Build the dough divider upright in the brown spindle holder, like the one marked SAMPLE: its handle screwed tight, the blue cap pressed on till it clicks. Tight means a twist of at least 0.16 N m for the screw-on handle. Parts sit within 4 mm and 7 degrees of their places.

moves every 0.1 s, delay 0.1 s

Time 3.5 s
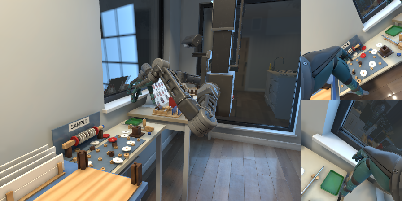C512 R469574656500600500409500541096t515488623i521606624m504606625r487607622e567546696 L491562528500600500591500458096t515512623i521394624m504394625r487393622e557572464

hold
R500498500 L500498500
R500493500e500493500 L500493500e500493500
R500486500e500486500 L500486500e500486500
R500480500e500481500 L500480500e500481500
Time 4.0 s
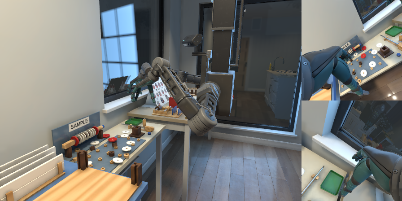C512 R469572656500600500409500541096t515488623i521606624m504606625r487607622e567545696 L491560528500600500591500458096t515512623i521394624m504394625r487393622e557571464

R500476500e500478499 L500476500e498477500
R500477500e500479499 L500477500e498478500
R500481500e500482500 L500482500e499482500
R500483500e500483500 L500483500e500483500
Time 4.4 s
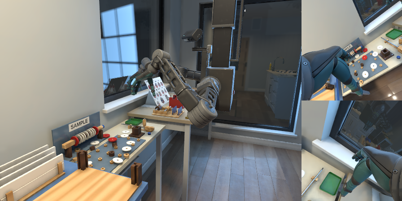C512 R469562656500600500409500541096t515488623i521606624m504606625r487607622e567536696 L491550528500600500591500458096t515512623i521394624m504394625r487393622e557562464

R500483500e500483500 L500483500e500483500
R499483500e500483500 L500483500e500483500
R500482500e500482500 L500482500e500482500
R500482500e500482500 L500482500e500482500
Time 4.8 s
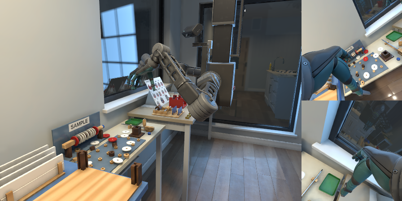C512 R469555656500600500409500541096t515488623i521606624m504606625r487607622e566528696 L491543528500600500591500458096t515512623i521394624m504394625r487393622e557554464

R500483500e500482501 L500483500e501483500
R500481500e500480500 L500480500e500480500
R500480500e500480500 L500480500e500480500
R500481501e500481500 L500481500e500481500
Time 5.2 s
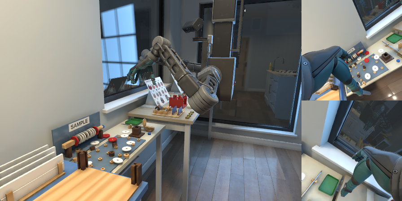C512 R469546656500600500409500541096t515488623i521606624m504606625r487607622e567520696 L491534528500600500591500458096t515512623i521394624m504394625r487393622e557546464

R500482500e500482500 L500482500e500482500
R500483500e500483500 L500484500e501483500
R500488500e500485501 L500489500e503486500
R500495500 L500495500e503493500
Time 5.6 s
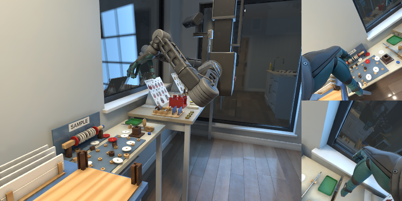C512 R469539656500600500409500541096t515488623i521606624m504606625r487607622e567512696 L491527528500600500591500458096t515512623i521394624m504394625r487393622e557538464

hold
hold
hold
hold
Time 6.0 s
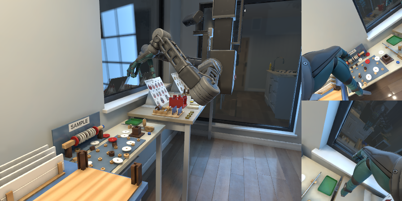C512 R469539656500600500409500541096t515488623i521606624m504606625r487607622e567510696 L491527528500600500591500458096t515512623i521394624m504394625r487393622e557536464

B500501500
B500507496
B500518489
B500532481
B499545474
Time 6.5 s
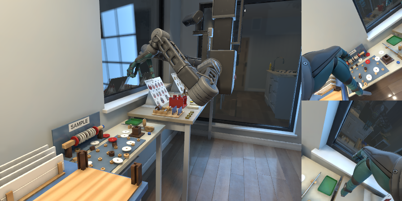C512 R469538655500600500409500542096t515488623i521606624m504606625r487607622e567510694 L489527527500600500590500457096t515512623i521394624m504394625r487393622e554536462

B497554469
B496560465
B495562463
B493562463
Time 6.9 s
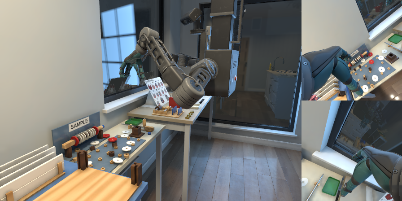C512 R467539647500600500413500550096t515488623i521606624m504606625r487607622e567510678 L475527518500600500586500449096t515512623i521394624m504394625r487393622e534536448

B492558466
B492551469
B492541475
B493530481
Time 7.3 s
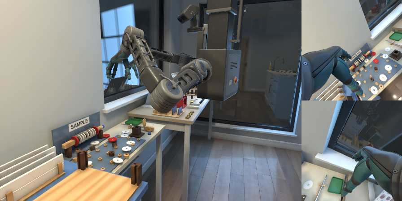C512 R465539638500600500419500559096t515488623i521606624m504606625r487607622e569510658 L460526508500600500580500440096t515512623i521394624m504394625r487393622e512536433

B496517489
hold
hold
hold
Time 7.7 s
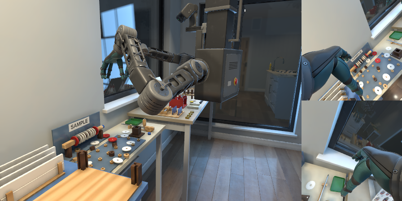C512 R465538635500600500422500562096t515488623i521606624m504606625r487607622e569510651 L455526505500600500578500437096t515512623i521394624m504394625r487393622e504536428

hold
hold
hold
hold
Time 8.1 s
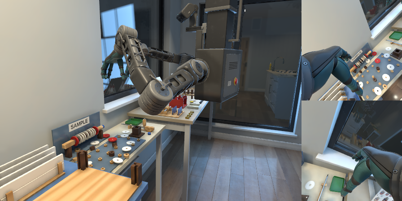C512 R465538636500600500421500562096t515488623i521606624m504606625r487607622e569510651 L455526506500600500578500437096t515512623i521394624m504394625r487393622e504536428

hold
R500500499499500500500
R500501497497500501500
R500503495494500502500
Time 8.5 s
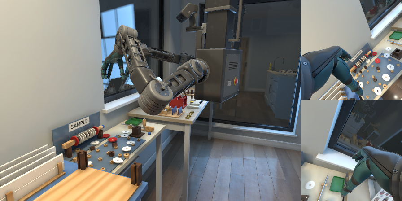C512 R465538635500600499421500562096t515488623i521606624m504606625r487607622e569510651 L455526506500600500578500437096t515512623i521394624m504394625r487393622e504536428

R500503492492501502500e503500503
R500503488489501502500e505498504
R500503485486501503500e505500505
R501504484484502503500e506503506
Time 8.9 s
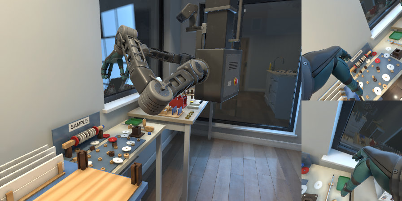C512 R465540631496599488422505562096t515488623i521606624m504606625r487607622e571511653 L455526506500600500578500437096t515512623i521394624m504394625r487393622e504536428

R502503482481503503500e507503507
R503501478478504503500e509502508
R504498477475505502500e511503509
R505496476473505502500e510505509
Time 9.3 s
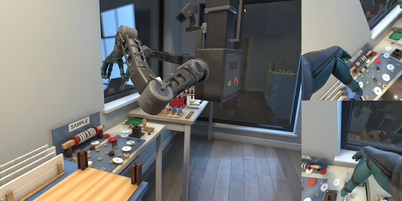C512 R465540622490592461424518562096t515488623i521606624m504606625r487607622e574512656 L455526506500600500578500437096t515512623i521394624m504394625r487393622e504536428

R505492475470507502500e512506510
R507488475467508500500e512506510
R508483477465509499500e515505511
R508479479463511497500e516505511
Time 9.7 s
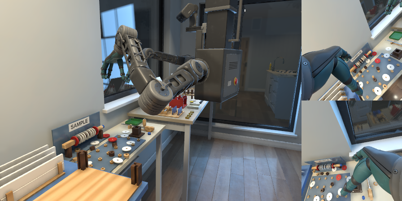C512 R467536610482566427429543556096t515488623i521606624m504606625r487607622e579514660 L455526506500600500578500437096t515512623i521394624m504394625r487393622e504536428

R508475483460512495500e517506511
R507471487458512493500e516506510
R507469493457513491500e518507510
R507465500455514490500e518506510
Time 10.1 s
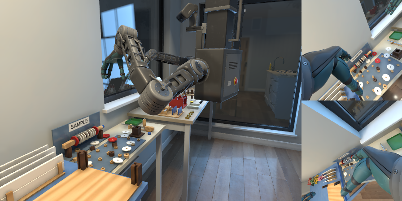C512 R470524601469517406441574533096t515488623i521606624m504606625r487607622e586516664 L455526506500600500578500437096t515512623i521394624m504394625r487393622e504536428

R506464508454515488500e520506510
R504462516452515486500e520505509 Le501498500
R502464524451515484500e519506509
R500465531450515484500e518505508
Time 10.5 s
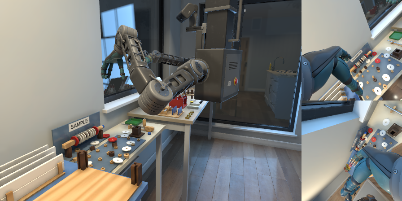C512 R471506605447462424457589486096t515488623i521606624m504606625r487607622e594518668 L455526506500600500578500437096t515512623i521394624m504394625r487393622e504536428

R500468538449515484500e518503507
R499472545448514483500e518502507
R500475549447514483500e517501506
R501481551447514483500e516500505
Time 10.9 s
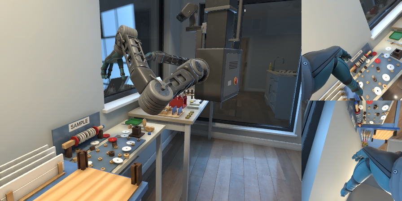C512 R470491623423439479467565432096t515488623i521606624m504606625r487607622e603519671 L455526506500600500578500437096t515512623i521394624m504394625r487393622e504536428

R503487552448513484500
R505494550448512485500
R508501547449512484500e515498503
R511507542450512484500e515498502
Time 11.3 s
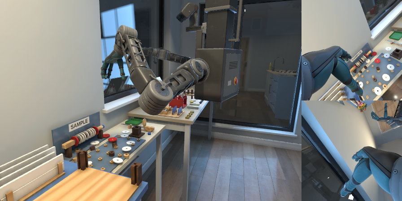C512 R472486648413466537459506409096t515488623i521606624m504606625r487607622e610518672 L455526506500600500578500437096t515512623i521394624m504394625r487393622e504536428

R514513535451511484500e513498502
R516518529452511485500e514497502
R518520522454510485500
R520523514456510485500
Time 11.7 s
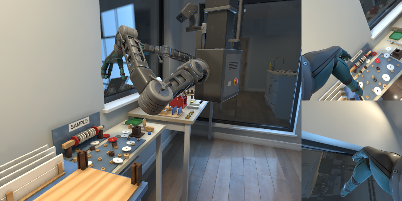C512 R478493664420522556440456433096t515488623i521606624m504606625r487607622e616517673 L455526506500600500578500437096t515512623i521394624m504394625r487393622e504536428

R523524508458510485500
R524524502460509485500
R525522497463509485500
R526519492466508485500e510494500
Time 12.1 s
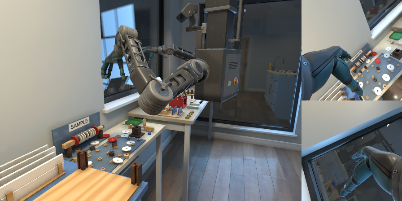C512 R488506667437569536422441478096t515488623i521606624m504606625r487607622e621517674 L455526506500600500578500437096t515512623i521394624m504394625r487393622e504536428

R526517490469507485500
R526514488472507485500
R525512486475506485500
R524509486477505487500
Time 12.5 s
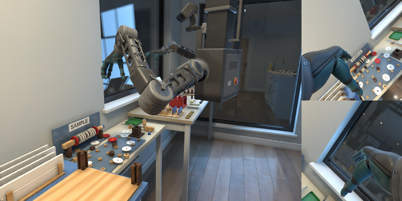C512 R500514662457590504411457513096t515488623i521606624m504606625r487607622e626515674 L455526506500600500578500437096t515512623i521394624m504394625r487393622e504536428

R523508486480505488500
R522506487483504488500
R519504488485503489500
R516503489487503491500
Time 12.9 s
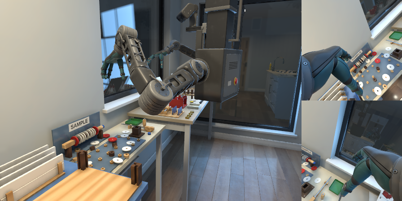C512 R511518654473594477407480530096t515488623i521606624m504606625r487607622e629515674 L455526506500600500578500437096t515512623i521394624m504394625r487393622e504536428

R514502491490503492500
R512501493492502493500
R508500495495501495500
R505500497497500497500
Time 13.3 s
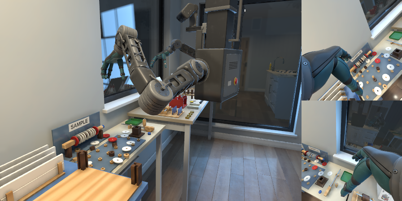C512 R518519649483591463407497536096t515488623i521606624m504606625r487607622e631515673 L455526506500600500578500437096t515512623i521394624m504394625r487393622e504536428

hold
hold
hold
hold
Li501500500r500511501
